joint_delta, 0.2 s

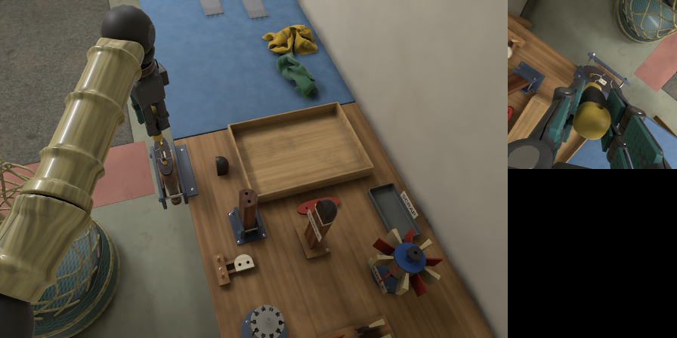R joints 107 30 91 110 107 93 -135, 627 21 317, 0 0 -100, -59 81 0, 31. Torso joints 642. Base. Camera 808 -522 983, 5 53 -85, 100 -2 5

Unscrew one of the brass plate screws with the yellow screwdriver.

R522500476499512482730470 B500500500
